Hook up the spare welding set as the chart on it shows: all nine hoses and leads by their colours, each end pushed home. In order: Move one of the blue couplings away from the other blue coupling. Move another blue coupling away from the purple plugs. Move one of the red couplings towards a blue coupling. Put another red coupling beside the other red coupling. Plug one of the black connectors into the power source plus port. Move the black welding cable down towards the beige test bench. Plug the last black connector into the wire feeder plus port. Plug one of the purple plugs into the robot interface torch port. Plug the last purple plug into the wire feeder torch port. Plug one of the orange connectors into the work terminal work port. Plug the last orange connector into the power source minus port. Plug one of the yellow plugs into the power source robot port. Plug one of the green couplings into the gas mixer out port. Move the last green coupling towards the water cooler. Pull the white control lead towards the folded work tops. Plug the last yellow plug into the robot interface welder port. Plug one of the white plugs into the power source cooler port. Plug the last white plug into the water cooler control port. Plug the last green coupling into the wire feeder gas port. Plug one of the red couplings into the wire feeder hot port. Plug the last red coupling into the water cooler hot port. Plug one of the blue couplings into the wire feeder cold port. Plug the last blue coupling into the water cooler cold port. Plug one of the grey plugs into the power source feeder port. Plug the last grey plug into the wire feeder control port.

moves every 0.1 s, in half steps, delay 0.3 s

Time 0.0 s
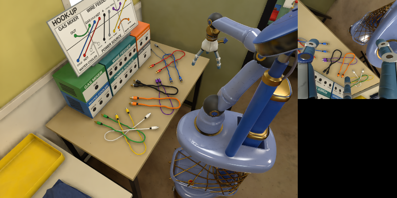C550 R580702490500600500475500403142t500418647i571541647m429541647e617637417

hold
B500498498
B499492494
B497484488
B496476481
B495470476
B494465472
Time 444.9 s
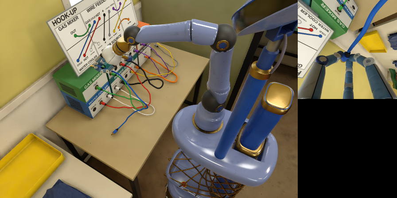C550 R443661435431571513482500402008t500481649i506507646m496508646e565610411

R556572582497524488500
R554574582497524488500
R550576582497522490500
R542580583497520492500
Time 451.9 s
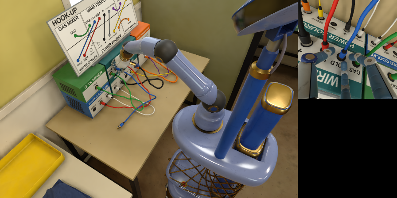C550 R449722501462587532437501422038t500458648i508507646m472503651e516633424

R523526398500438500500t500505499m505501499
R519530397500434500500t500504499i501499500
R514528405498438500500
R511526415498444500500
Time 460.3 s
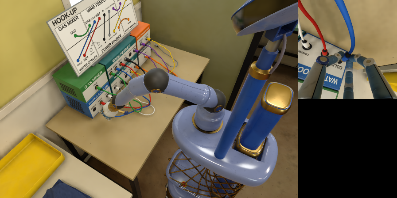C550 R427758440453583531444500417009t500483649i506509646m496509646e505646394

R496502502
R500500500
hold
hold
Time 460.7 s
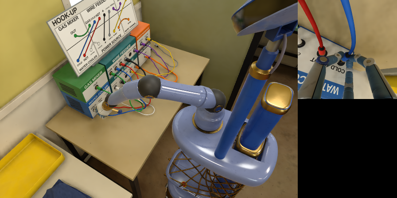C550 R419761445453583532444500417009t500483649i506509646m496509646e500654395

Rt500538475i468472464
hold
R502500502
hold
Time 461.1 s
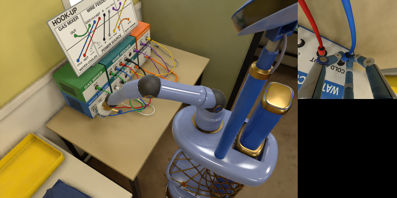C550 R419761445453582532444500417009t500483649i506509646m496509646e500654396

hold
hold
hold
hold
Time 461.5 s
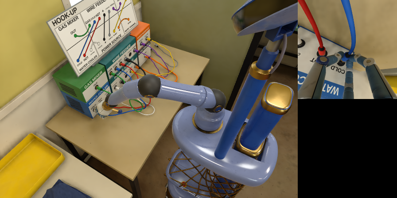C550 R419761446453582532444500417009t500483649i506509646m496510646e500654396

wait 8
R492498501498508498500
R486498503496516496500
R486498503
R487498505500504500500
R489500509
R489500507
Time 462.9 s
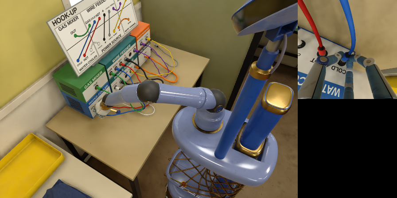C550 R417761446457584533439500421009t500483649i506509646m496510646e499658392

R493500505
hold
Ri467472463
hold
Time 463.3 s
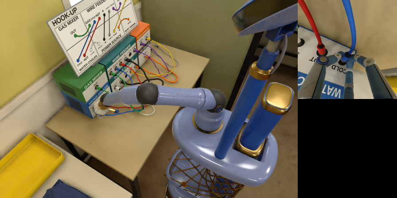C550 R415761447457584534438500421009t500483649i506509646m496510646e498660391

R496500504
R491498505498500498500
R485498509498502498500
R481500512
R481500510500502500500
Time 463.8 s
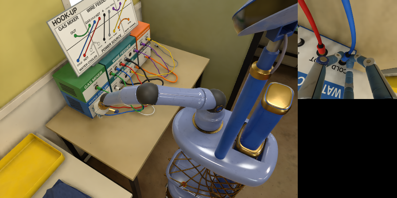C550 R415761447457584534438500421009t500483649i506509646m496509646e497660391

R479500512500504500500
R476500514t500539473i466476464
R481502510500502502500
hold
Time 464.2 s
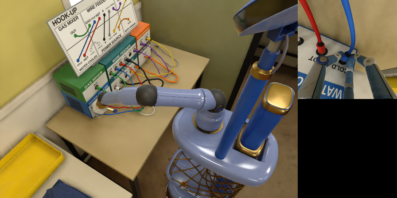C550 R413761448460585533437500423009t500482649i507508646m497509646e496663391

R491502505502498502500
R498502500502494502500
R502500498
R502500498500496502500
